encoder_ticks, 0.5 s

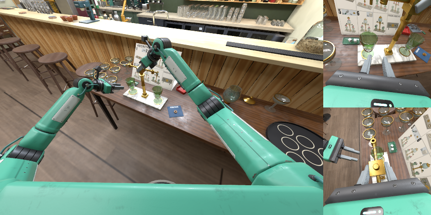R joints 69 -3 -40 65 -124 77 -16, 759 140 252, 31 63 -71, 89 -45 0, 40. L joints 37 48 -27 98 -104 53 -20, 709 284 150, 63 -58 -52, -67 -74 1, 30. Torso joints 579. Base. Camera 135 3 588, 67 1 -75, 1 -100 0
2830,2010,1591,2789,637,2927,1863,40,2464,2591,1740,3165,864,2655,1825,30,579,0,0,2048

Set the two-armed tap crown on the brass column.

2823,2013,1588,2792,637,2922,1861,1,2464,2591,1740,3165,864,2655,1825,29,579,0,0,2048
